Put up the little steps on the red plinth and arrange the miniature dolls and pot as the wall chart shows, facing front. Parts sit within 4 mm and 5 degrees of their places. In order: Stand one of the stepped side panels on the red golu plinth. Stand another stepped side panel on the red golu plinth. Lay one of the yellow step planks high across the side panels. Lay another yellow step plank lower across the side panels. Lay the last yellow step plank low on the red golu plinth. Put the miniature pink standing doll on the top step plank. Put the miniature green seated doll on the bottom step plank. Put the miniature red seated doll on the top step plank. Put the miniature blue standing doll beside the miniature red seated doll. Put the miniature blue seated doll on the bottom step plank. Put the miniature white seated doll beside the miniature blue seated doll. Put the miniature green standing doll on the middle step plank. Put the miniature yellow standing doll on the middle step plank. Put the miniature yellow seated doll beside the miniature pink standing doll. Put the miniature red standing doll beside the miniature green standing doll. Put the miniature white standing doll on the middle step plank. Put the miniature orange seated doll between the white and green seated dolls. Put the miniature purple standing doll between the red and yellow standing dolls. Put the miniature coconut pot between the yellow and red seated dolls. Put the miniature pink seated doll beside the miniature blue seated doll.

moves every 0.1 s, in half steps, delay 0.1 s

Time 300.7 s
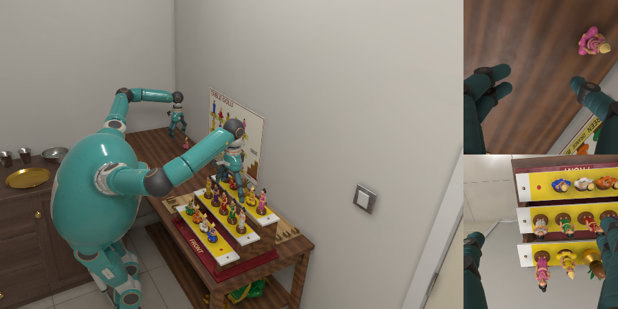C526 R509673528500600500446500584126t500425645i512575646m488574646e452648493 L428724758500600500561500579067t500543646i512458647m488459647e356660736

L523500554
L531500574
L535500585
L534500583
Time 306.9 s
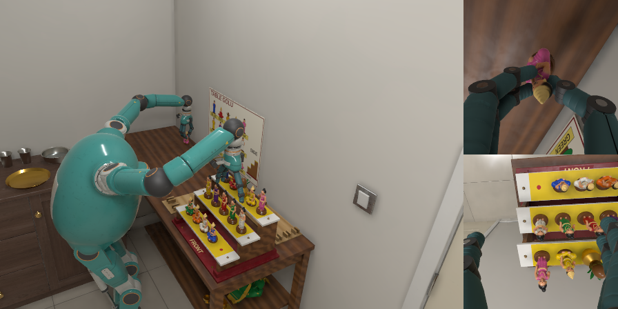C526 R509672528500600500446500584126t500425645i512575646m488574646e452648493 L438735777500600500562500578009t500514645i512488647m488487646e376670737

L508474402e463478500
L510476396e472484498
L510472394e480482496
L508476395498502500500e488486498
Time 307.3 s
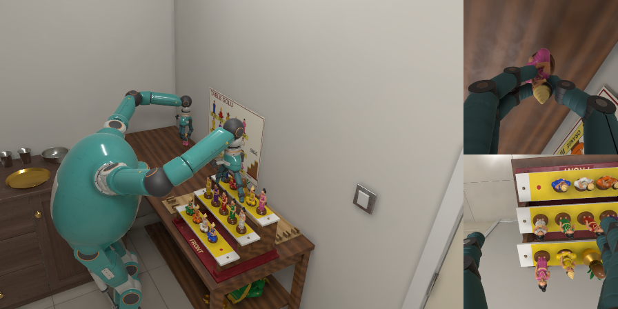C526 R509672528500600500446500584126t500425645i512575646m488574646e452648493 L440728753500600501563499578009t500514645i512488647m488487646e367663737

L508476395e495488497
L510472396e501486496
L510476396
L510476396498502502500
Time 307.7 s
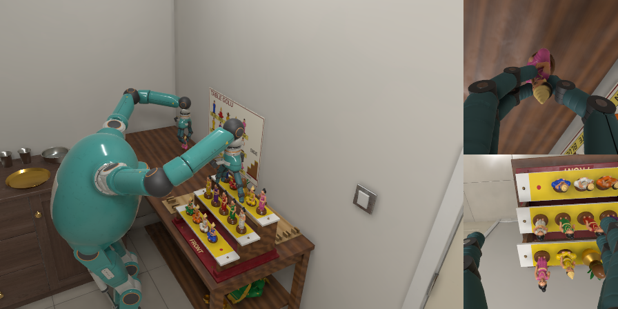C526 R509673528500600500446500584126t500425645i512575646m488574646e452648493 L442723733501600501563499577009t500514645i512488647m488487646e366661736

L510476396
L510474396
L508474395
L508474395500502500500
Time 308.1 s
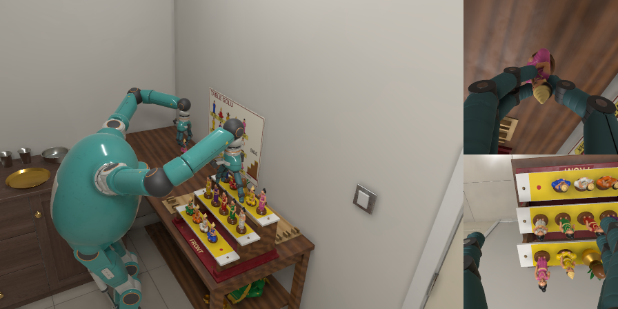C526 R509672528500600500446500584126t500425645i512575646m488574646e452648493 L444717707500600500564500577009t500514645i512488647m488487646e374659735

L510474396e556484487
L510474394e561478480
L510474396
L508474395498502500500
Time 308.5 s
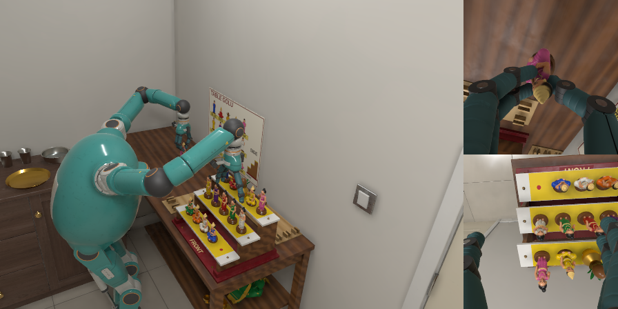C526 R509673528500600500446500584126t500425645i512575646m488574646e452648493 L445712684500600501565499576009t500514645i512488647m488487646e387655731

L508474395
L508476395
L510474396
L510474396e572472441
